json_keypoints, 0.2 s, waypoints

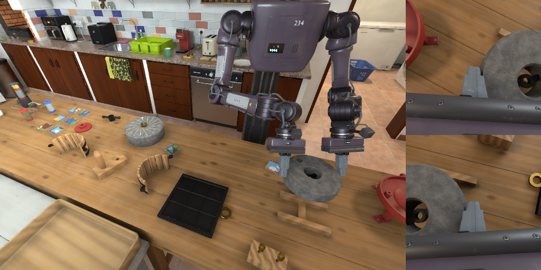R 581 -26 131, 53 1 -85, 7 -100 3, 0. L 561 168 134, 52 10 -85, 14 -99 -3, 0. Base. Camera 1034 -245 636, -78 -9 -62, -11 99 -1
{"right": {"points": [517.1, -27.2, 232.9, 579.9, -16.0, 130.8, 581.3, -36.0, 131.4]}, "left": {"points": [498.7, 155.6, 235.7, 562.4, 157.8, 133.6, 559.6, 177.6, 134.2]}, "base": [0.0, 0.0, 0.000]}

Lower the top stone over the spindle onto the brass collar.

{"right": {"points": [482.7, -8.4, 263.2, 546.6, 10.8, 163.0, 549.4, -9.0, 162.9]}, "left": {"points": [462.7, 149.9, 264.8, 528.2, 148.6, 163.8, 525.4, 168.4, 163.7]}, "base": [0.1, 0.0, 0.000]}
